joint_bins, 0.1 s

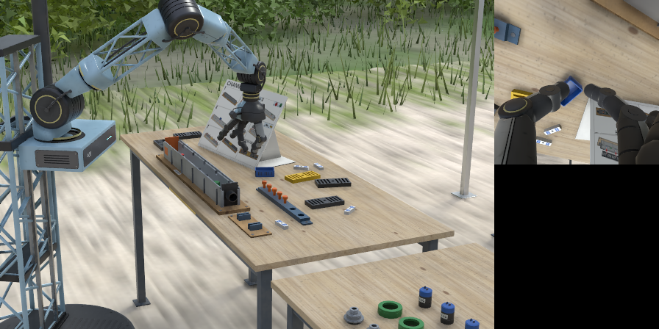R joints 4 52 54 101 -48 55 -73, 624 373 117, -3 2 -100, -79 61 4, 21, tips 0 -23 176, 30 125 156, 0 21 178, -30 122 159. Torso joints 502. Base. Camera 1033 -2410 925, -14 94 -30, 99 15 0

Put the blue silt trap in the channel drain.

126 135 131 123 121 133 103 35 128 128 128 128 128 128 128 128 128 128 128 128 128 128 128 128
